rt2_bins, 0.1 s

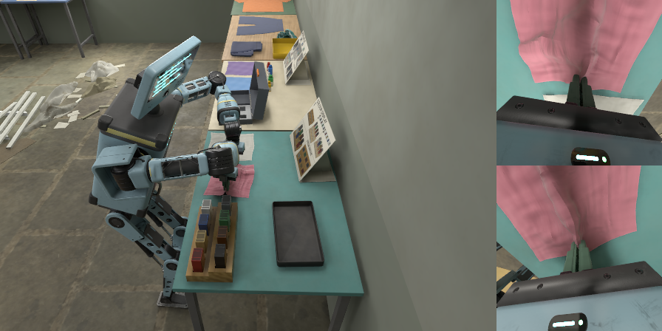R 361 34 840, -1 -3 -100, 98 -21 0, 2. L 385 225 846, 1 1 -100, -98 19 -1, 2. Base. Camera 537 -1146 1975, -4 76 -64, 100 4 -2

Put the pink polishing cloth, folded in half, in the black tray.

0 128 128 129 128 128 128 248 128 128 128 128 128 128 255 128 128 128
